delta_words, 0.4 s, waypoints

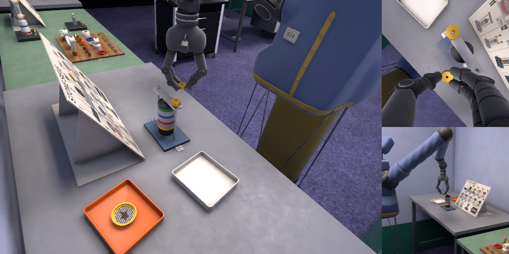R 6 350 625, 1 100 0, -99 1 10, 15, tips 0 -19 176, 15 19 178, -15 19 177. Base. Camera 1347, 5 65 76, 100 -8 0

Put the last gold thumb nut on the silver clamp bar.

R left 50 up 40 away 2 ccw 17 close 14t500513495i500488496m500490497 B500500500
